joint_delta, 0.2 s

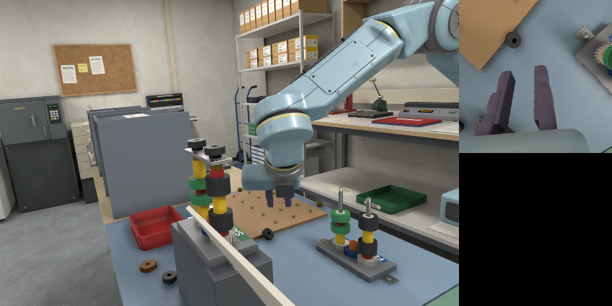R joints 3 53 -7 70 -46 87 -79, 640 -148 111, -28 -40 -87, -82 58 0, 23. Torso joints 533. Camera 981 324 344, -42 -88 -22, -89 45 -8

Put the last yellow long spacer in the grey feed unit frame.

R527513519486470409413500
